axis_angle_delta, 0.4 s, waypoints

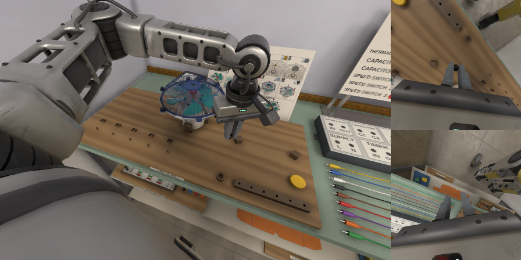R 209 -366 262, 1 -1 -100, -76 65 -1, 25. L 394 104 166, 1 0 -100, -69 72 -1, 12. Base. Head 32 47. Camera 108 42 477, 58 36 -73, 53 -85 0

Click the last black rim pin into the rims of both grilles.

right position: 0.0 0.0 0.1; rotation: 0.19 -0.22 -0.96 0.6
left position: 0.7 9.5 3.1; rotation: 0.67 0.51 -0.54 0.5; gripper: 0.0
base: 0.0 0.0 0.0
